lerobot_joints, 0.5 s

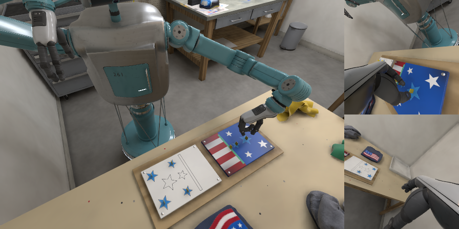R joints 144 40 -73 129 105 -104 91, 359 -130 353, 0 0 -100, 100 0 0, 96, tips 15 -12 123, 21 106 124, 4 106 125. L joints 47 64 -14 78 97 -100 -95, 479 469 67, 18 7 -98, 7 99 8, 10, tips 16 -28 124, 16 -64 126, 6 -43 74. Torso joints 209. Camera 826 137 615, -66 6 -75, 12 99 -2
{"right_j1.pos": 143.7, "right_j2.pos": 40.3, "right_j3.pos": -72.6, "right_j4.pos": 128.6, "right_j5.pos": 105.4, "right_j6.pos": -103.5, "right_j7.pos": 90.7, "right_grip.pos": 100, "right_thumb_x.pos": 15.0, "right_thumb_y.pos": -12.0, "right_thumb_z.pos": 123.1, "right_index_x.pos": 21.2, "right_index_y.pos": 105.7, "right_index_z.pos": 124.2, "right_middle_x.pos": 4.0, "right_middle_y.pos": 106.3, "right_middle_z.pos": 125.3, "left_j1.pos": 46.5, "left_j2.pos": 63.8, "left_j3.pos": -14.2, "left_j4.pos": 77.7, "left_j5.pos": 97.0, "left_j6.pos": -100.4, "left_j7.pos": -94.9, "left_grip.pos": 11, "left_thumb_x.pos": 15.7, "left_thumb_y.pos": -28.4, "left_thumb_z.pos": 124.2, "left_index_x.pos": 15.7, "left_index_y.pos": -64.0, "left_index_z.pos": 125.8, "left_middle_x.pos": 6.2, "left_middle_y.pos": -43.2, "left_middle_z.pos": 74.1, "t1.pos": 208.9}

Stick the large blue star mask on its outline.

{"right_j1.pos": 143.7, "right_j2.pos": 40.2, "right_j3.pos": -72.6, "right_j4.pos": 128.5, "right_j5.pos": 105.4, "right_j6.pos": -103.5, "right_j7.pos": 90.7, "right_grip.pos": 100, "right_thumb_x.pos": 15.0, "right_thumb_y.pos": -12.0, "right_thumb_z.pos": 123.1, "right_index_x.pos": 21.2, "right_index_y.pos": 105.6, "right_index_z.pos": 124.3, "right_middle_x.pos": 4.0, "right_middle_y.pos": 106.3, "right_middle_z.pos": 125.3, "left_j1.pos": 45.0, "left_j2.pos": 63.3, "left_j3.pos": -14.4, "left_j4.pos": 77.6, "left_j5.pos": 96.4, "left_j6.pos": -98.8, "left_j7.pos": -95.7, "left_grip.pos": 11, "left_thumb_x.pos": 15.6, "left_thumb_y.pos": -28.4, "left_thumb_z.pos": 124.2, "left_index_x.pos": 15.5, "left_index_y.pos": -64.4, "left_index_z.pos": 125.9, "left_middle_x.pos": 6.1, "left_middle_y.pos": -43.1, "left_middle_z.pos": 74.1, "t1.pos": 208.9}
